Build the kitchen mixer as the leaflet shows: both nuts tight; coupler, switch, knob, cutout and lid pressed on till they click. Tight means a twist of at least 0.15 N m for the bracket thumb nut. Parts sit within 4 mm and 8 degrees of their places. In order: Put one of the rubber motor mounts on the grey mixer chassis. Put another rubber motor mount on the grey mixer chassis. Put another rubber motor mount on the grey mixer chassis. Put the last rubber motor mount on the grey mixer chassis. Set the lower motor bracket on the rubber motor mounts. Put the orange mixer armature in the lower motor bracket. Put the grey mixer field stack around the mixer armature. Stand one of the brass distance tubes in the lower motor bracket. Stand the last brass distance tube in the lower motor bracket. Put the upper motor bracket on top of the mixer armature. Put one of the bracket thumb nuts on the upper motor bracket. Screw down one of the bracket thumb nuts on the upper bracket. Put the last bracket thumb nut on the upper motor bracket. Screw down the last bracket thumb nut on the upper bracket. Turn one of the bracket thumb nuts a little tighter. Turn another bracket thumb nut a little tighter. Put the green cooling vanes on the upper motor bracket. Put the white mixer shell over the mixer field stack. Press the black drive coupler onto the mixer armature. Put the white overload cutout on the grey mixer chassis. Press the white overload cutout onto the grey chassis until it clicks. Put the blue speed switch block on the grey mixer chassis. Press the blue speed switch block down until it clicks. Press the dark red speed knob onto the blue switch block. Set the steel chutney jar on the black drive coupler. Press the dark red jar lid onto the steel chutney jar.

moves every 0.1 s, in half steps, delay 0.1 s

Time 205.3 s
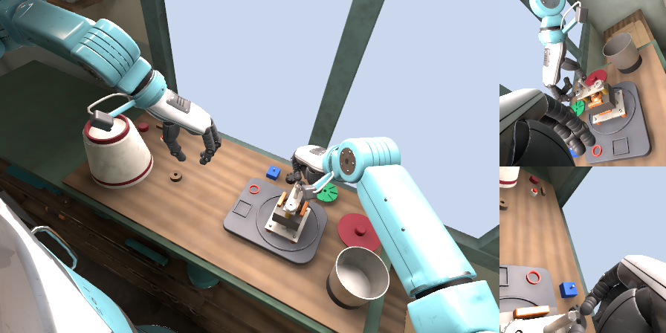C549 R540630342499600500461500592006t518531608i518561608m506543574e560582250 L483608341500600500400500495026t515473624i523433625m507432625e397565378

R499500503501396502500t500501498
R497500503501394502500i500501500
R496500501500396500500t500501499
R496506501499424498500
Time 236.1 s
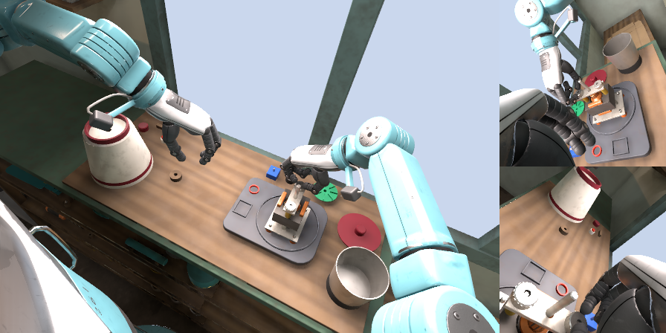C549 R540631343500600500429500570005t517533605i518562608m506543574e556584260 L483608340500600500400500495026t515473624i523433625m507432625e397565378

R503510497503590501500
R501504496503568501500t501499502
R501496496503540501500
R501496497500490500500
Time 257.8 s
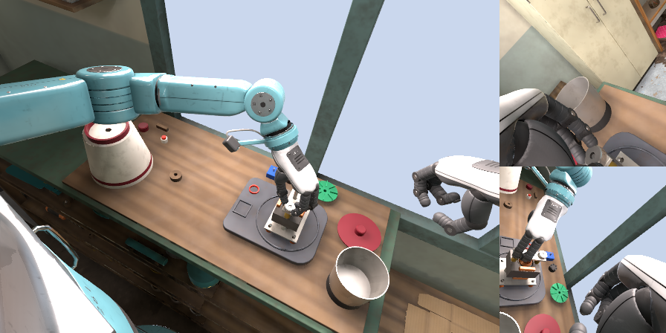C549 R577593304500600500469500595005t518533606i518561608m506543574e565567218 L534629329503600497430505572013t517468623i524437626m506443624e446586356

Lt500478492m500509496
L494500494t499478492
hold
Lt499486496i499510497m500505497
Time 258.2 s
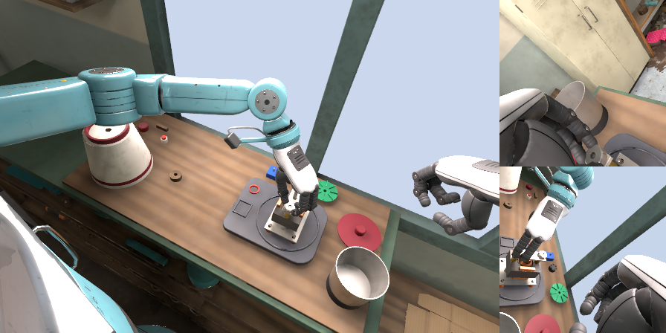C549 R577593304500600500469500595005t518533606i518561608m506543574e565567218 L534629329504600496433505574013t517468623i523437626m506444624e447586355

L494500494t500498500i500502500m500501500
L494500494501486504500t500501500i500499500m500499500
L496500495501452504500t500501500i500498500m500498500
L496502495501424502500t500501499i500498499m500498499
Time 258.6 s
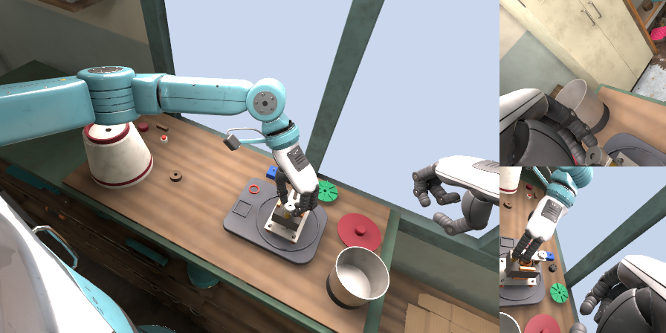C549 R577593304500600500469500595005t518533606i518561608m506543574e565567218 L534629329503600498427504569016t517470624i524436626m506443625e447586356

L496500495498412501500t501502500i500497500m500498500
L499500496498410501500t501503500i500497500m500497500
L501500497499432498500t501503500
L502500499501466497500t500501500m500498499
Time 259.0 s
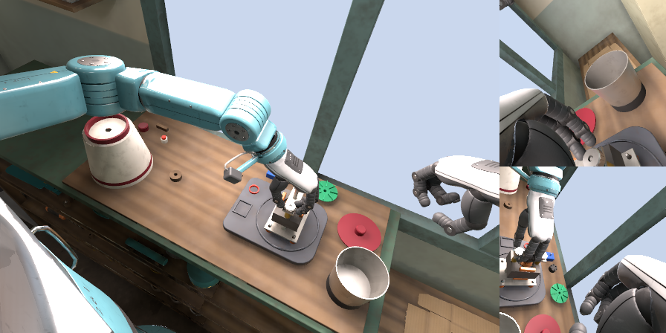C549 R577593303500600500469500595005t518533606i518561608m506543574e565567218 L533629329503600499401503516022t517473624i524433626m506438625e441585361

Lt500499500
Lt499499500m500496500
Lt499500500
hold
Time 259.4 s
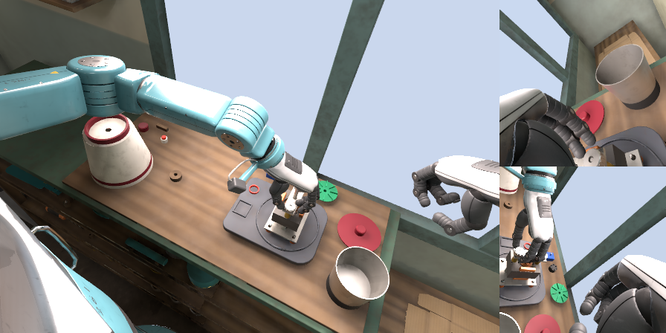C549 R577593303500600500469500595005t518533606i518561608m506543574e565567218 L533629329504600500400504507025t517473624i524432626m506435624e441585361

Lt498501501i500502500m500499501
L500500500500498500500t498497501i500506500m500503501
hold
Lt500494500i500506500m500505500
L500500500498504501500t500499500i500506500m500505500
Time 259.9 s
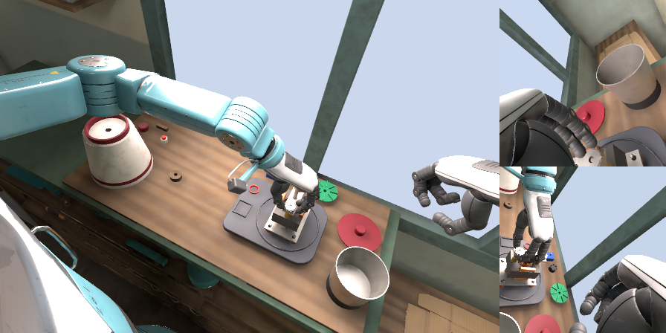C549 R577593304500600500469500595005t518533606i518561608m506543574e565567218 L533629329504600500400504507021t515473625i524437626m506436625e441585361

Li500506500m500505500
L500500500500498500500i500501499m500505500
L500502500500516500500t500496499i499504499m500501500
L497502499500554500500t501485496i498508497m500504497
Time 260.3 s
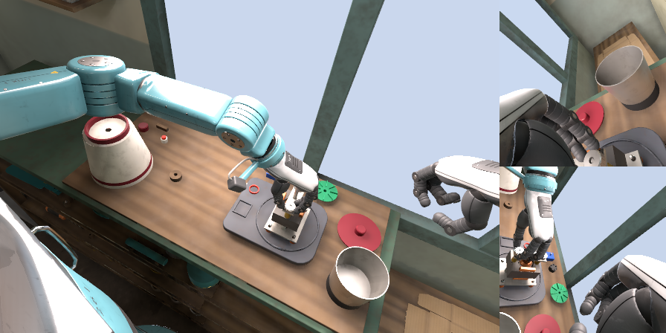C549 R577593304500600500469500595005t518533606i518561608m506543574e565567218 L534629329504600499400504507018t515473625i524440626m506441626e441585361

L497502499500576500500t502475492i498513496m500508496
L497500499500580500500t503470489i497517494m500512494
L497500497500572500500t501472489i497518493
L496500495500562500500t498474490
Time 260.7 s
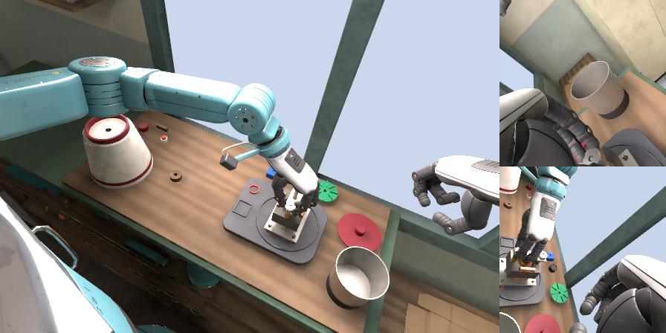C549 R577593304500600500469500595005t518533606i518561608m506543574e565567218 L533629329503600498413504550014t518469624i525439626m506441625e443585360

L494500494500544500500
L494500494500522500500
hold
hold
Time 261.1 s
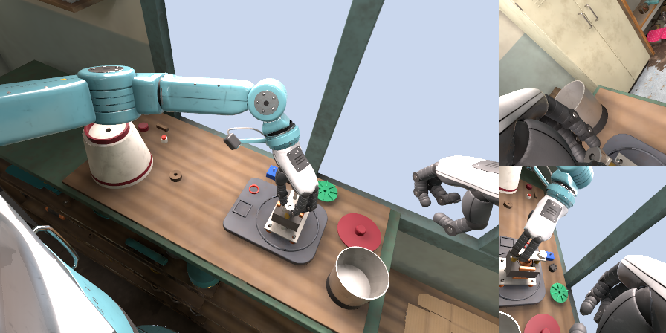C549 R577593304500600500469500595005t518533606i518561608m506543574e565567218 L534629329503600497433505574013t519469624i526439626m506442625e447586355

Lt496474490
Lt497481493i496513495m500507496
Lt499494499i499504499m500502499
Lt501501500i500499500m500499500
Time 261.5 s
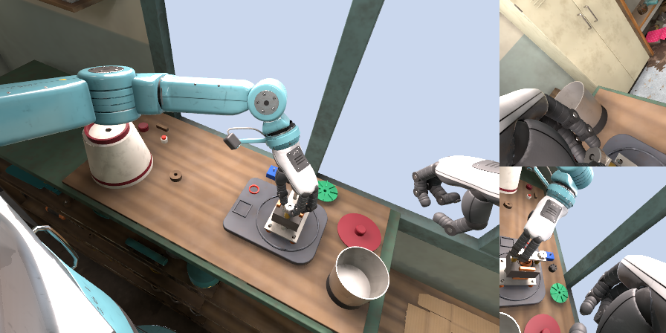C549 R577593304500600500469500595005t518533606i518561608m506543574e565567218 L533629329503600497433505574013t518469624i526439626m506442625e447586355

Lt501501500i500499500m500499500
L495500497501494502500t500502500i500498500m500498500
L497500499501462502500t500502500i500497500m500498500
L499500498501430502500t499506500i500493500m500494500
